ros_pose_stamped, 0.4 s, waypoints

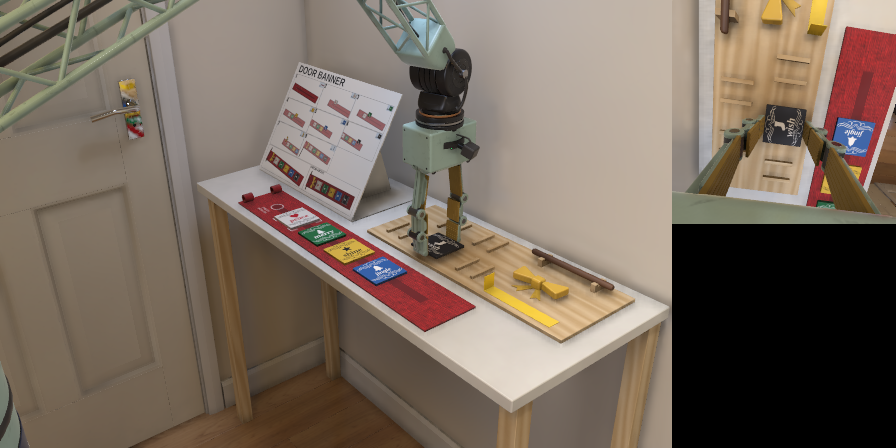R 974 202 39, 0 0 -100, -100 0 0, 75. Base. Camera 103 -730 699, 50 74 -44, 82 -57 -4
pose: {position: {x: 0.9737, y: 0.2021, z: 0.0389}, orientation: {x: -0.707, y: 0.707, z: -0.001, w: 0.002}}
gripper: {position: 0.0749}
base: {forward: 0.0000, left: 0.0000, turn_left: 0.000}

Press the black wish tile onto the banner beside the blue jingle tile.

pose: {position: {x: 0.9636, y: 0.1952, z: 0.0633}, orientation: {x: -0.706, y: 0.708, z: -0.002, w: 0.000}}
gripper: {position: 0.0661}
base: {forward: -0.0001, left: 0.0000, turn_left: 0.000}
